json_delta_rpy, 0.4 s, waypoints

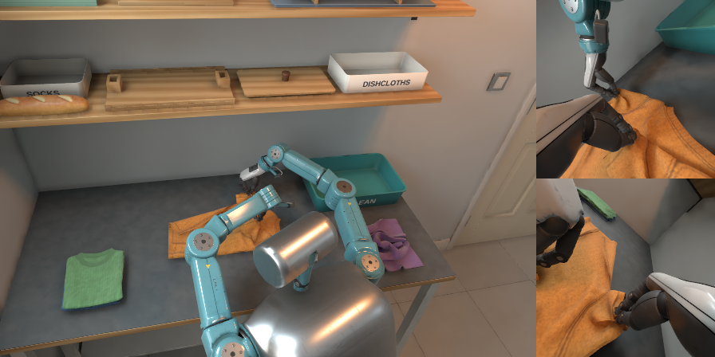R 733 -211 864, 1 0 -100, 58 81 0, 0, tips 13 42 124, 22 47 125, 2 50 125. L 586 -160 874, -1 0 -100, -96 28 1, 0, tips 12 -44 124, 21 -44 123, 2 -52 127. Base. Camera -243 492 1950, 59 -48 -64, -59 -81 7

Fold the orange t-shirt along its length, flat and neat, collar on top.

{"right": {"position": {"x": 0.1, "y": -0.2, "z": 0.3}, "thumb": {"thumb_x": 6.8, "thumb_y": 34.3, "thumb_z": -18.2}, "index": {"index_x": -4.5, "index_y": -22.9, "index_z": -12.3}, "middle": {"middle_x": 3.6, "middle_y": -11.3, "middle_z": -5.8}}, "left": {"position": {"x": 7.1, "y": -7.2, "z": -29.2}, "rotation": {"roll": -0.4, "pitch": -0.2, "yaw": -2.6}, "thumb": {"thumb_x": 7.2, "thumb_y": -32.9, "thumb_z": -17.7}, "index": {"index_x": -3.3, "index_y": 18.4, "index_z": -10.8}, "middle": {"middle_x": 2.7, "middle_y": 14.4, "middle_z": -7.9}}, "base": {"forward": -0.1, "left": -0.2, "turn_left": 0.0}}
